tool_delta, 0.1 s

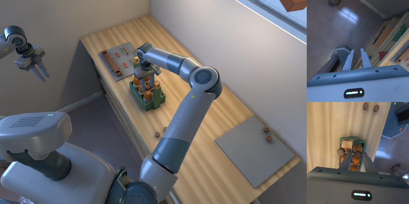R -29 854 674, 0 100 0, -85 0 -53, 42. L -577 776 678, 0 100 0, 35 0 94, 24. Base. Camera 1034, 0 83 56, 100 0 0

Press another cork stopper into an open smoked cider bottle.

R501500495500500500500 L500500500 B500500500
